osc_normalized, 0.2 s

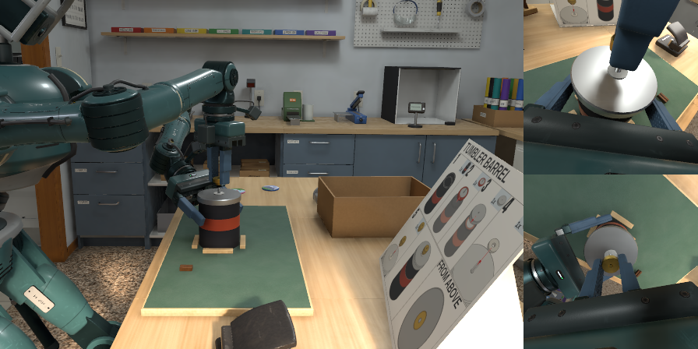R 482 -57 163, -1 0 -100, 70 -71 -1, 24. L 482 -59 85, 65 -62 -43, -70 -72 -2, 100. Base. Camera 547 -1036 408, 2 97 -24, 100 -2 1

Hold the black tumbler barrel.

[-0.001, 0.003, -0.048, 0.000, 0.000, 0.000, 0.64, 0.000, 0.000, 0.000, 0.000, 0.000, 0.000, -0.82, 0.000, 0.000, 0.000]
